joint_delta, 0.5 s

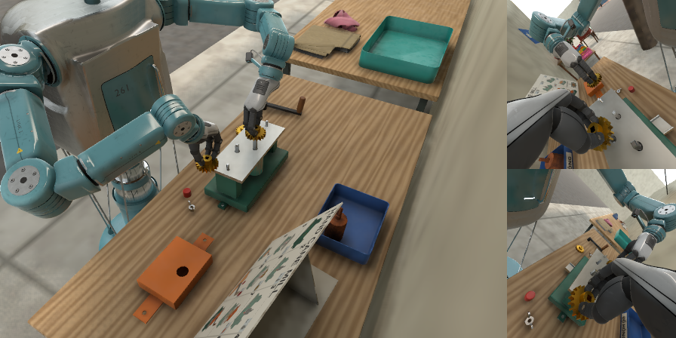R joints 72 38 -61 108 91 -74 -27, 431 -77 193, 0 0 -100, 0 100 0, 18, tips 16 30 124, 22 63 125, 4 63 125. L joints 88 40 -80 98 103 -63 -33, 480 93 199, 0 0 -100, -7 100 0, 18, tips 16 -32 124, 21 -63 125, 4 -65 125. Torso joints 308. Base. Camera 861 -609 797, -35 63 -69, 87 49 1

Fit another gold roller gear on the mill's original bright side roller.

R501500500500500500500485t502519494i499488496m500491496 L486500496499490511494485t502480492i499513495m500507497 B500500500
